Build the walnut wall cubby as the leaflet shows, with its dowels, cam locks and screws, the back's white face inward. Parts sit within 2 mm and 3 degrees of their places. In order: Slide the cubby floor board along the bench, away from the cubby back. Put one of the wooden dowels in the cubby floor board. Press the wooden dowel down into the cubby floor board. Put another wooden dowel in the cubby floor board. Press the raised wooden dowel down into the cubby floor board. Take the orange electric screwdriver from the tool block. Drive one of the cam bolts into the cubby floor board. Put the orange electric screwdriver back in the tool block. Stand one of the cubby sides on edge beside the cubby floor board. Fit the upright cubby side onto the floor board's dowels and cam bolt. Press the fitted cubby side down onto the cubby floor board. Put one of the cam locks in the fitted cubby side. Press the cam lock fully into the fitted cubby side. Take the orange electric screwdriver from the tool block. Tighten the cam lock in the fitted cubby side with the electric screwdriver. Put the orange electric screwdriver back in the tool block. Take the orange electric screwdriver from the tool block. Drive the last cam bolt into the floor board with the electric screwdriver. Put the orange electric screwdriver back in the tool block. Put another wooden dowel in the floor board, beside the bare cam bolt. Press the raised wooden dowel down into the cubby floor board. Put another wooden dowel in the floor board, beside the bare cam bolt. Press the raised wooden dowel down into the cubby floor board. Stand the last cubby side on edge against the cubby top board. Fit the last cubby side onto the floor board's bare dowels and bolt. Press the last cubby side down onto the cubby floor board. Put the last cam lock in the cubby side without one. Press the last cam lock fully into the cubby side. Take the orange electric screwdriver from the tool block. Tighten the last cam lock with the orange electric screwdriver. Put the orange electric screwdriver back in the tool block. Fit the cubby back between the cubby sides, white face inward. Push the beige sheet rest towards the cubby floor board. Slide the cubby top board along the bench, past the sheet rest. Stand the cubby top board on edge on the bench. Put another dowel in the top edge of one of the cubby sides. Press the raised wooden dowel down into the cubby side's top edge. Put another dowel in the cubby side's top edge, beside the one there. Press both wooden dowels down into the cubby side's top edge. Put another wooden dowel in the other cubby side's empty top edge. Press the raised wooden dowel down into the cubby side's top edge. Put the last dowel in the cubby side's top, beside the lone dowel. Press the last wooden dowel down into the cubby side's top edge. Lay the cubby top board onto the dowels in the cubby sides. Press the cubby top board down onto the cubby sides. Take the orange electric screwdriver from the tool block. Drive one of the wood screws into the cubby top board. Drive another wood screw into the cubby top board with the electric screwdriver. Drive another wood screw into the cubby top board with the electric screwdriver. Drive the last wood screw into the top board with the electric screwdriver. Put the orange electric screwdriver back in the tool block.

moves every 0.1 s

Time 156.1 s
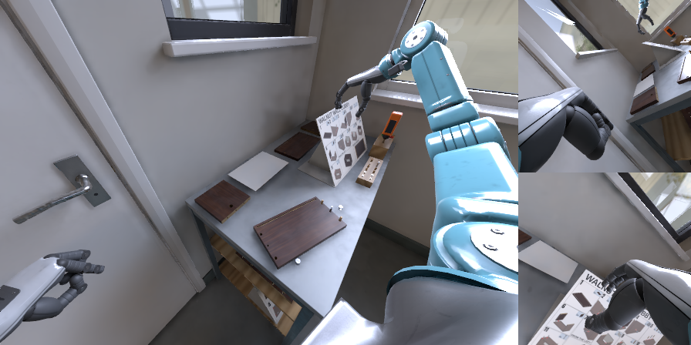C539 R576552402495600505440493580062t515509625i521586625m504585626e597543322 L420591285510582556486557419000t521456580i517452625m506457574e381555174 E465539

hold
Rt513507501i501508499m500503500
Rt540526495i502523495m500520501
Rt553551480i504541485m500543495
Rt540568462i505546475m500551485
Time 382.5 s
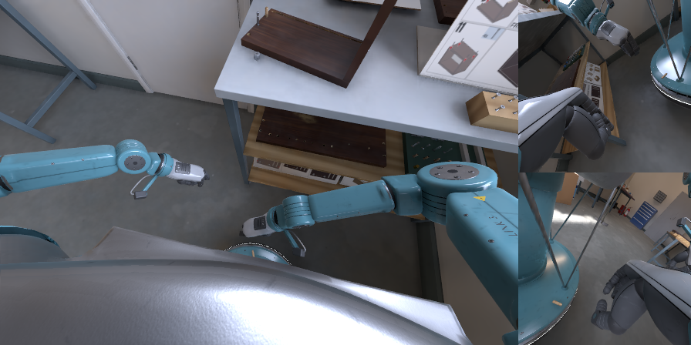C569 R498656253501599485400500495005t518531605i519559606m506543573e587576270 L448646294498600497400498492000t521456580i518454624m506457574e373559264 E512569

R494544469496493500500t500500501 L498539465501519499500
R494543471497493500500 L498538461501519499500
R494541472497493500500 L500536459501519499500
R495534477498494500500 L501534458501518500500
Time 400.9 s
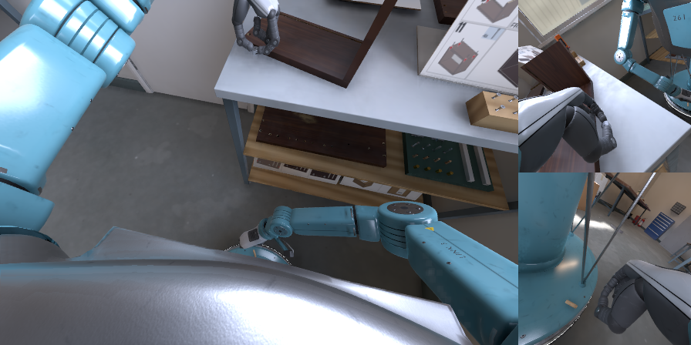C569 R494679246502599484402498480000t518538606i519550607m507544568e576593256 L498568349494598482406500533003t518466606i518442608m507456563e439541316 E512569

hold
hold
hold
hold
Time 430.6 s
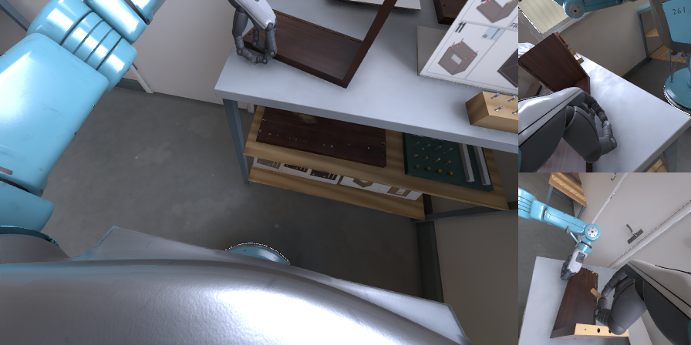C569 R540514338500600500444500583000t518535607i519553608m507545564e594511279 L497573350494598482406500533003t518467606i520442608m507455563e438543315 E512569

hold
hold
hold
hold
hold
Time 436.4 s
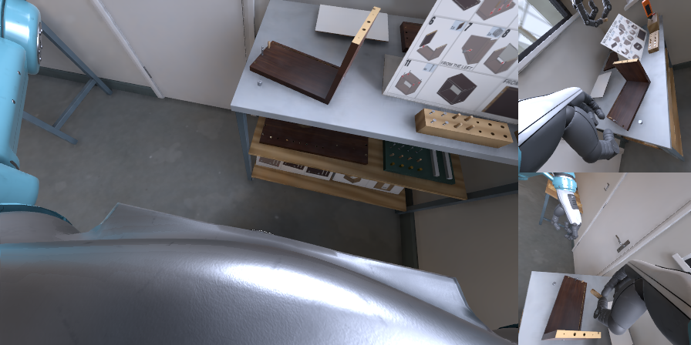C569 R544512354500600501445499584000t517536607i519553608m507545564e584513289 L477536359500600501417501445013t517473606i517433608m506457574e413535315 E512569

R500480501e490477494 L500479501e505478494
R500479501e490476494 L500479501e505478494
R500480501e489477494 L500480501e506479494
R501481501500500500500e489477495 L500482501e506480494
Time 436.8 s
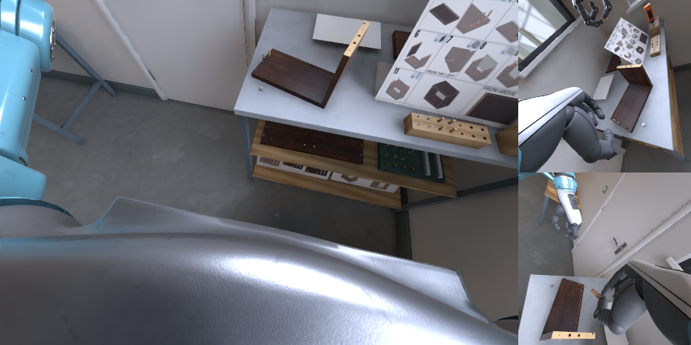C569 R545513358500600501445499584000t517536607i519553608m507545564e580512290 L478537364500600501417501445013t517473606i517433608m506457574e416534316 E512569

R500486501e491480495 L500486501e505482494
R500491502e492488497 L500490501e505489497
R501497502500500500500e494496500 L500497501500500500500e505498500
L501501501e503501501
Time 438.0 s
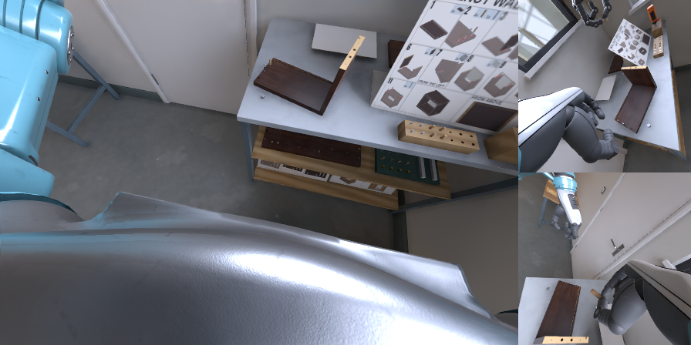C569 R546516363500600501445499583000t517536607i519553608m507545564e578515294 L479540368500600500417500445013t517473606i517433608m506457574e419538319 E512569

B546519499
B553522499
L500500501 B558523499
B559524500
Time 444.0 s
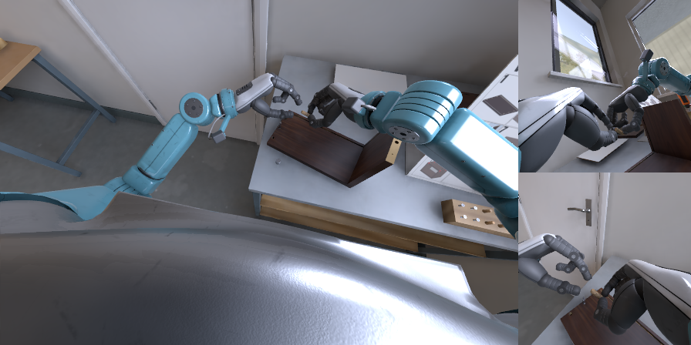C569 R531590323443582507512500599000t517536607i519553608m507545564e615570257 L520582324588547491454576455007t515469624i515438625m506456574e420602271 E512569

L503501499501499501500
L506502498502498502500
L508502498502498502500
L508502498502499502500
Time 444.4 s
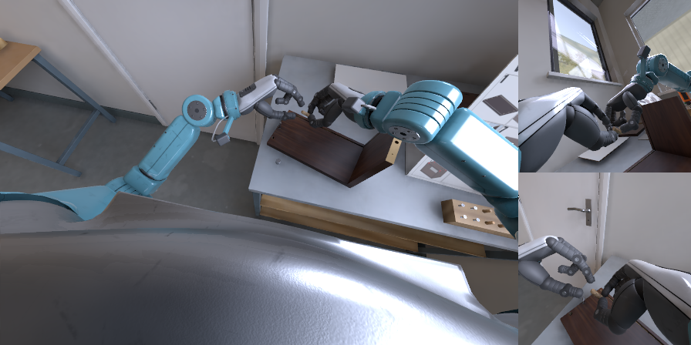C569 R531590324443582507512500599000t517536607i519553608m507545564e615570257 L522583324587549494453576455007t515469624i515438625m506456574e421602271 E512569

L508503498
L508504499
L507504500
L506503500
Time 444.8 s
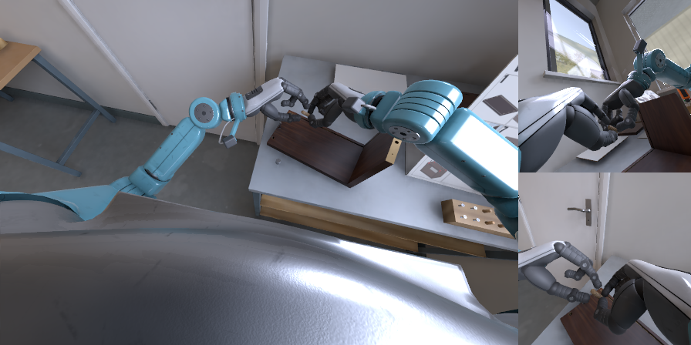C569 R531590324443582507512500599000t517536607i519553608m507545564e615570257 L525585323586550494453576456007t515469624i515438625m506456574e423602271 E512569

L503502500
L501501500
hold
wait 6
Lt500496500i501505500
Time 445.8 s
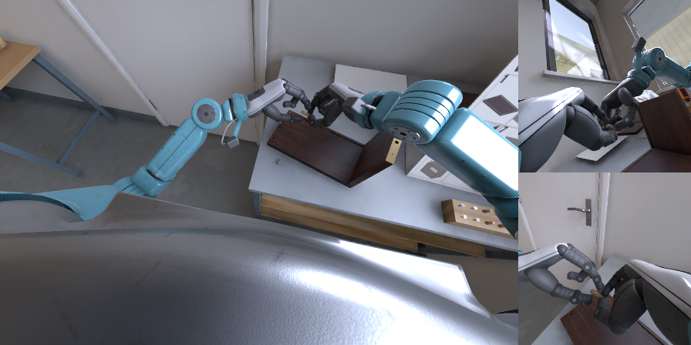C569 R531590324443582507512500599000t517536607i519553608m507545564e615570257 L526585323586550494453576456007t515469624i515438625m506456574e423602271 E512569

hold
Lt500496500i501506500
Lt500496500i501505500
Li500505500
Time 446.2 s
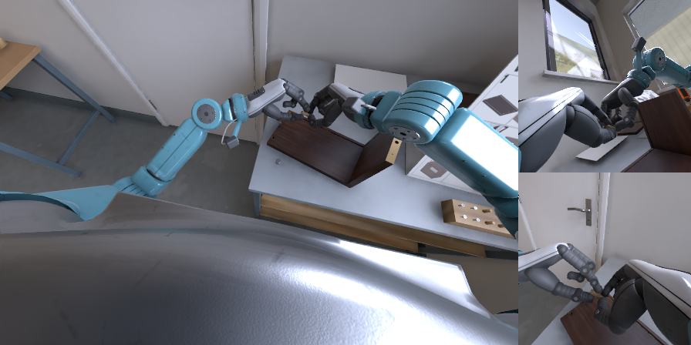C569 R531590324443582507512500599000t517536607i519553608m507545564e615570257 L526585323586550494453576456000t515465624i516444626m506456574e423602271 E512569

Lt500496500i500502500
Lt500498499i500504498
Lt500494498i501508497m500500498
Lt501490496i502513495m500500497
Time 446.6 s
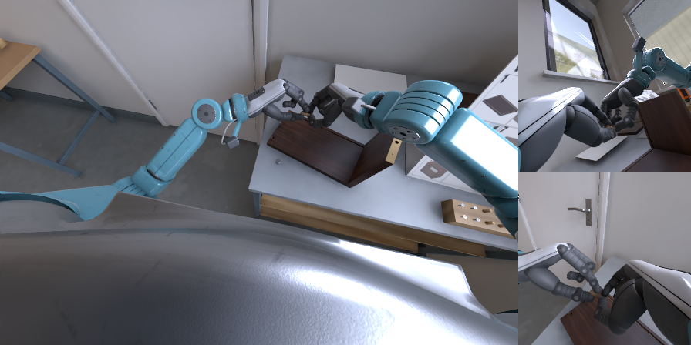C569 R531590323443582507512500599000t517536607i519553608m507545564e615570257 L526585323586550494453576456000t515464624i516445625m506456573e423602271 E512569

Lt501489496m500500497
Lm500500497
Lm500500497
Lm500500497
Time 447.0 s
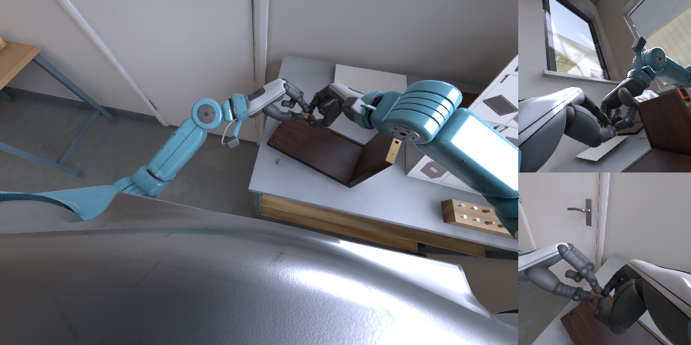C569 R531590323443582507512500599000t517536607i519553608m507545564e615570257 L526585323586550494453576456000t515463624i516446625m506456569e423602271 E512569

Lm500500497
hold
Lt499497500i501501499m500500498
hold
hold
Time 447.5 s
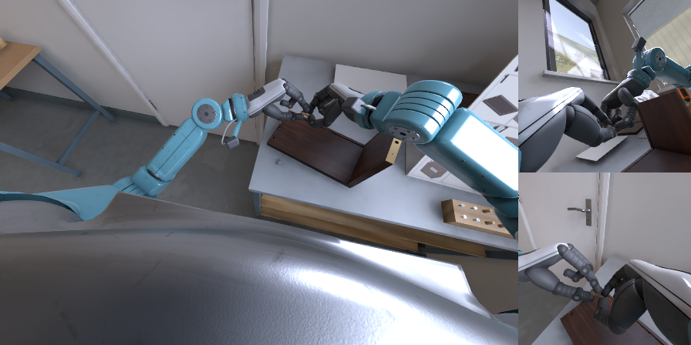C569 R531590324443582507512500599000t517536607i519553608m507545564e615570257 L526585323586550494453576456000t515464624i517444625m506456566e423602271 E512569

Lt500497500
Li501502500
hold
hold
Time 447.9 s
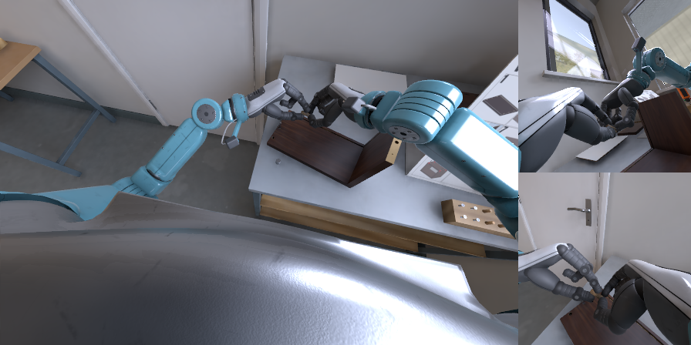C569 R531590324443582507512500599000t517536607i519553608m507545564e615570257 L526585323586550494453576456000t515463625i517443626m506456566e423602271 E512569

hold
hold
hold
Rt500502499i500498499
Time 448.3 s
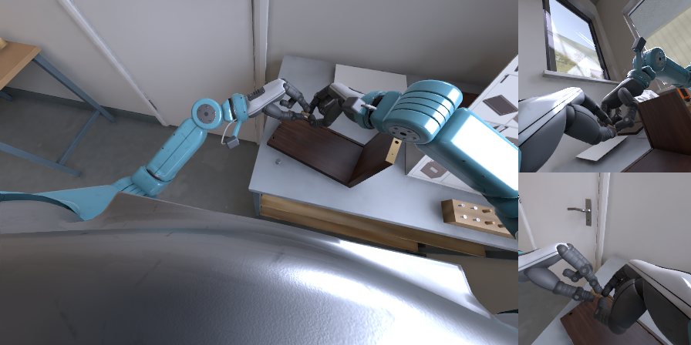C569 R531590324443582507512500599000t517536607i519553608m507545564e615570257 L526585323586550494453576456000t515463625i518443626m506456566e423602271 E512569

Rt500499500i500500501
Ri500501500
Rt500498500i500502500
Rt500497500i500503499
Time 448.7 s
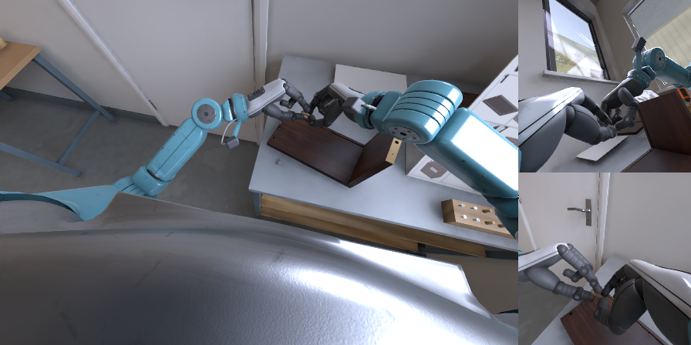C569 R531590324443582507512500599000t517535606i519554608m507545564e615570257 L526585323586550494453576456000t515463625i518443626m506456566e423602271 E512569

Rt500495500i499508500m500499503
Rt500492501i499511500m500499505
Rt500495500m500500506
Rt500499500m499500506
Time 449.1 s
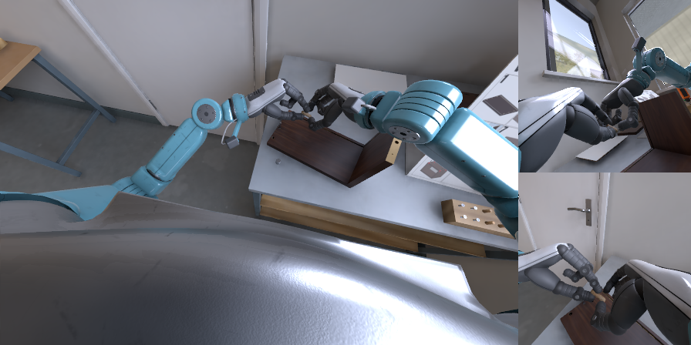C569 R531590324443582507512500599012t517527607i518565608m507544569e615570257 L526585323586550494453576456000t515463625i518443626m506456566e423602271 E512569

Rm499500505
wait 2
Rm500500501
hold
R502497500
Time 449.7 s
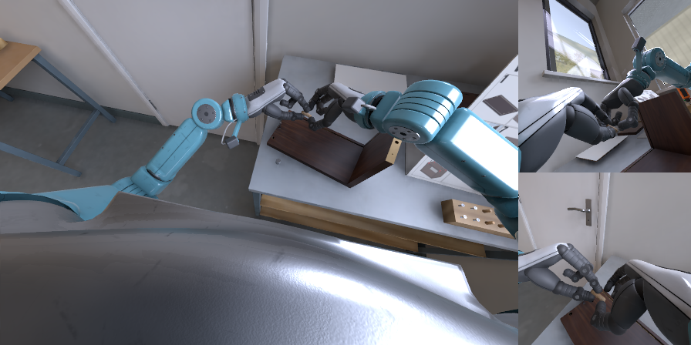C569 R531590324443582507512500599011t517528607i518566608m506544574e615570257 L526585323586550494453576456000t515463625i518443626m506456566e423602271 E512569

R506491500
R510486499
R511484499
R511485499
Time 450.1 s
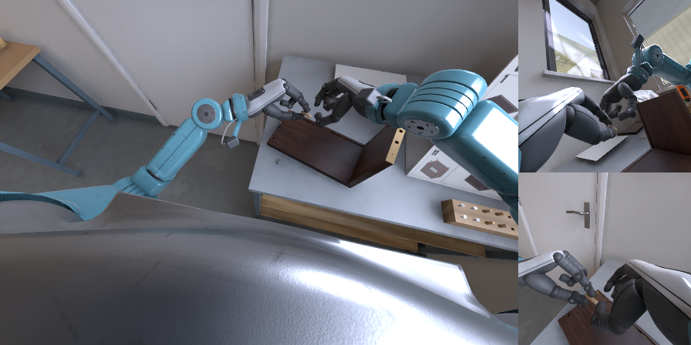C569 R535585323443582507512500599011t517529607i518566608m506544574e618566256 L526585323586550494453576456000t515463625i518443626m506456566e423602271 E512569

R510486499
R507490499
R503495499
hold
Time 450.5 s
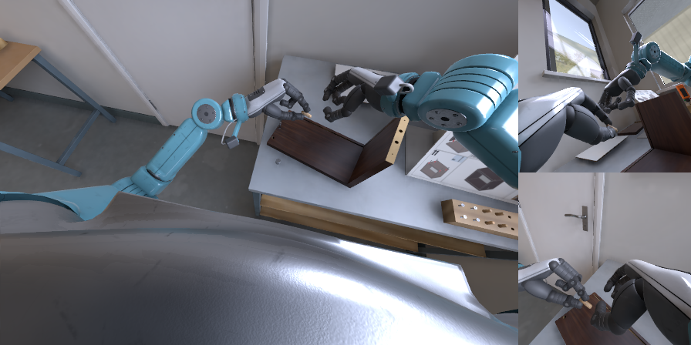C569 R537581323443582507512500599011t517529607i518566608m506544574e620564255 L526585323586550494453576456000t515463625i518443626m506456566e423602271 E512569

hold
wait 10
R507496498 L499501500500500504500
R514491497e511487490 L497503500501500508500
R523485495 L495504501501501512500
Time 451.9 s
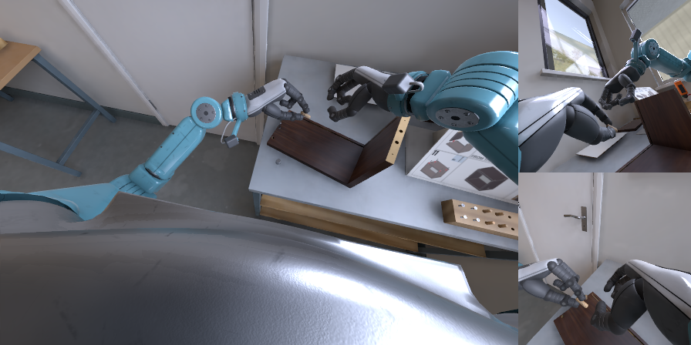C569 R540579322443582507512500599011t517529607i518566608m506544574e622561253 L526586323583555495449574456000t515463625i518443626m506456566e422601273 E512569

R529481494 L493506501501501515500
R532480493 L492507502502501517500
R531481494 L492508501502501519500
R524485495 L492508502502501519500
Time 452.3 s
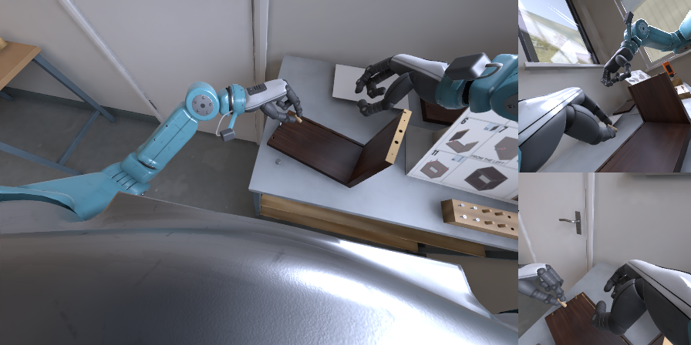C569 R553571320443582507512500599011t517529607i518566608m506544574e629553243 L522590324568573495432560459000t515463625i518443626m506456566e419597279 E512569

R516490497 L492507502502501519500
R508495499 L493508501501501519500
L493508501501501519500
L493508502502502519500
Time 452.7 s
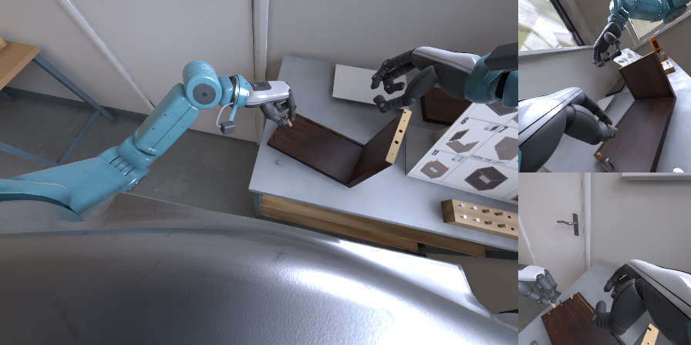C569 R557568319443582507512500599011t517529607i518566608m506544574e630550240 L518593324548587495419543460000t515463625i518443626m506456566e419593287 E512569

R500500500 L492508502502502519500
L493508501502501519500
L493508501502501519500
L494509501501501518500
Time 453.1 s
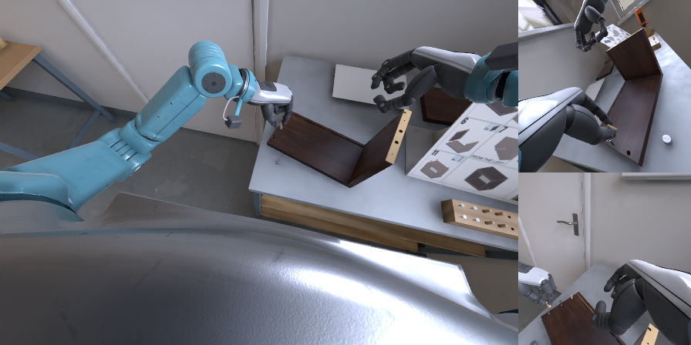C569 R557568319443582507512500599011t517529607i518566608m506544574e630550240 L514598325519598498409517463000t515463625i518443626m506456566e422587296 E512569

L494510501501501517500
L496515501501501512500
L497519501501501507500
L498517500
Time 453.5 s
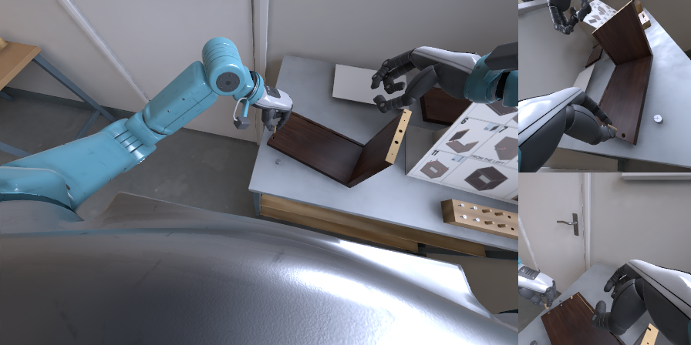C569 R557568319443582507512500599011t517529607i518566608m506544574e630550240 L511604326501600499407501464000t515463625i518443626m506456566e425585299 E512569

L499511500500500501500
L500505500
hold
hold
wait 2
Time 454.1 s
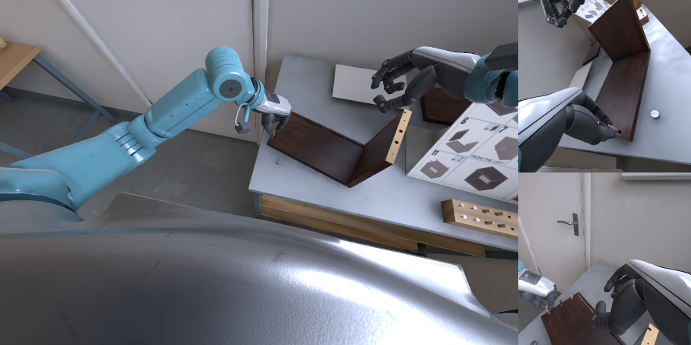C569 R557568319443582507512500599011t517529607i518566608m506544574e630550240 L511607326500600499407500465000t515463625i518443626m506456566e425586298 E512569

L501503500
L501505500
L501506500
L500506500
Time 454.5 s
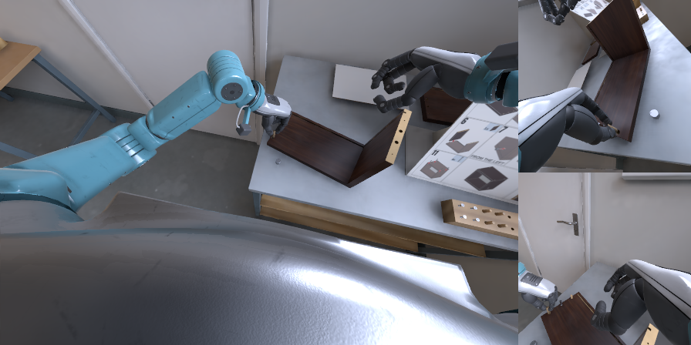C569 R557568319443582507512500599011t517529607i518566608m506544574e630550240 L511609326500600499407500464000t515463625i518443626m506456566e425587297 E512569

hold
L500501500
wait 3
L500501500
L500502500
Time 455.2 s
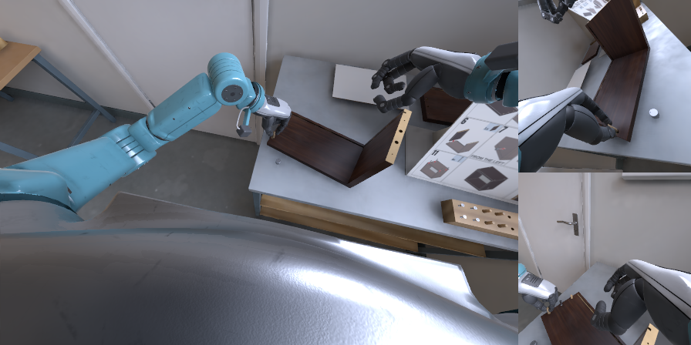C569 R557568319443582507512500599011t517529607i518566608m506544574e630550240 L511610326500600499407500465000t515463625i518443626m506456566e425587297 E512569

L499503500
L499503500
L500503500
L500503500
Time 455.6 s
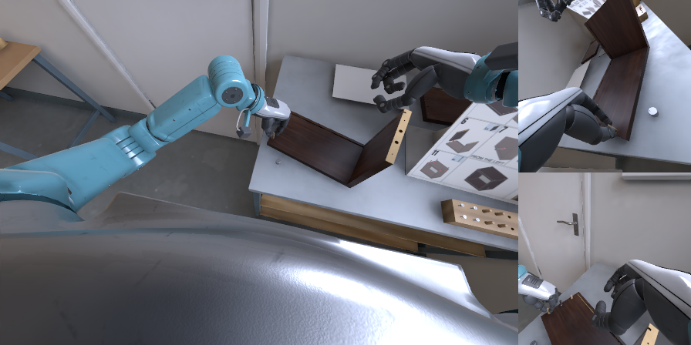C569 R557568319443582507512500599011t517529607i518566608m506544574e630550240 L511611326500600499407500464000t515463625i518444626m506456566e425587296 E512569

L500502500
L500502500
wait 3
Lt500499500i500501500
Lt501500500i500501500
Lt500501500i500499500
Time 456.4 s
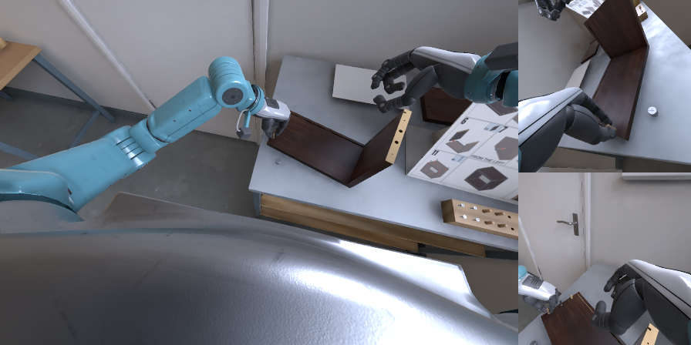C569 R557568319443582507512500599011t517529607i518566608m506544574e630550240 L511611326500600499407500464000t515464625i518443626m506456566e425587296 E512569

Lt500502500i500498500
Lt500502500i500497500
Lt500503500i500497500
Lt500504500i499495500m500500503
Lt500503499i498497499m500500506
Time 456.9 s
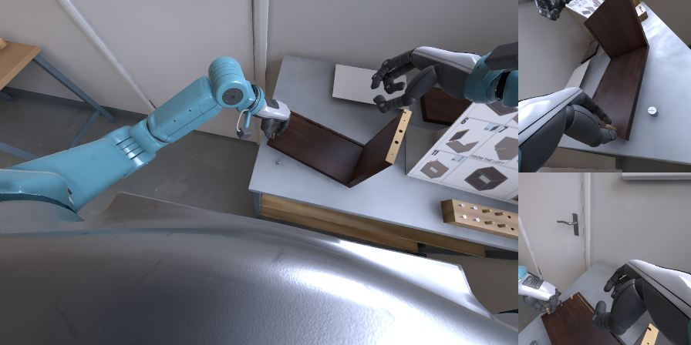C569 R557568319443582507512500599011t517529607i518566608m506544574e630550240 L511611326500600499407500464004t514467625i517440626m506456567e425587296 E512569

Lm500500506
Lm500500505
Lt501500500m500500502
Lm500500502
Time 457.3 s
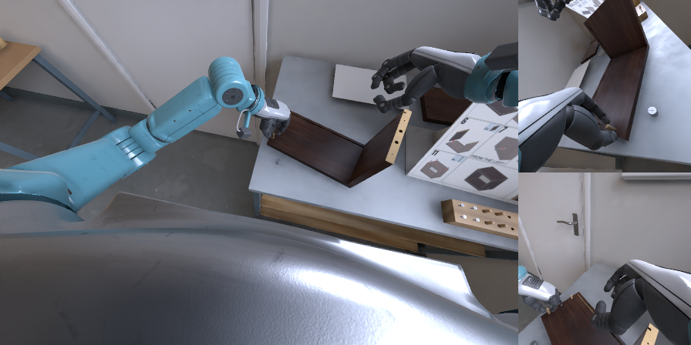C569 R557568319443582507512500599011t517529607i518566608m506544574e630550240 L511611326500600499407500464007t515469624i516438625m507457573e425588296 E512569

L500496500
L500488500
L497485499
L491490498
